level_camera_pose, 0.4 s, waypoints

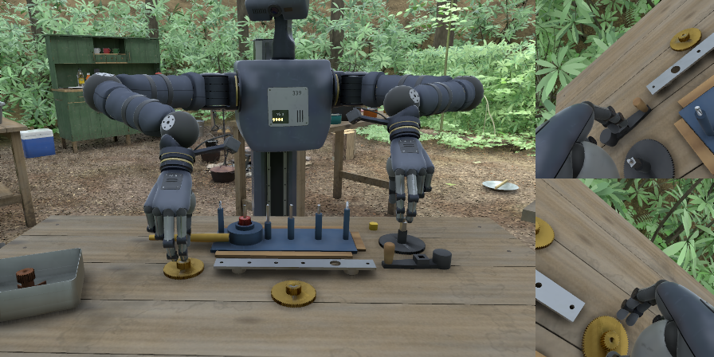R -156 314 662, 0 100 0, -3 0 -100, 39, tips 15 20 124, 23 74 125, 6 74 125, -10 40 66, -21 39 60. L 260 277 764, 0 100 0, 7 0 100, 88, tips 15 4 125, 24 -98 126, 6 -98 126, -10 -40 66, -22 -39 60. Base. Camera 360, 0 27 96, 100 1 0
R461579416500600500497500400039t500500500i500500500m500500500r500500500l500500500 L565569441500600500507500600088t500500500i500500500m500500500r500500500l500500500 B500500500

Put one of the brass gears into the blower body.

R461579415500600500497500400039r500500499 L573569441500600500503500600087r500500499
